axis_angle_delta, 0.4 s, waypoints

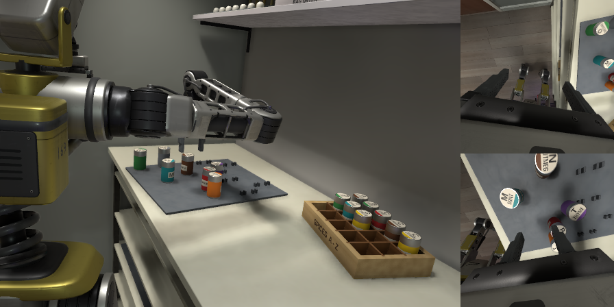R 400 -331 143, 0 -1 -100, 38 -92 1, 56. L 402 37 271, 0 0 -100, 0 -100 0, 110. Base. Camera -685 -275 444, 95 -16 -27, -14 -99 10

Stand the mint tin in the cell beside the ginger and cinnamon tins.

right position: 4.9 6.9 -3.6; rotation: 0.03 0.00 1.00 10.0
left position: 0.0 0.0 0.0; rotation: -0.77 0.64 -0.02 0.1
base: 0.0 0.0 0.0
